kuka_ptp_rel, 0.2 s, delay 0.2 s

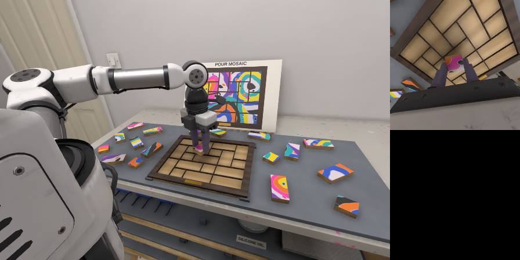R joints -61 108 83 120 71 87 -33, 644 -13 72, -1 0 -100, -45 -89 1, 37. Torso joints 571. Base. Camera 194 -193 389, 81 35 -47, 35 -93 -9

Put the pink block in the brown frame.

PTP_REL {A1 -1.60, A2 0.30, A3 1.03, A4 0.48, A5 0.53, A6 -1.10, A7 -4.83}
GRIP(27.7)
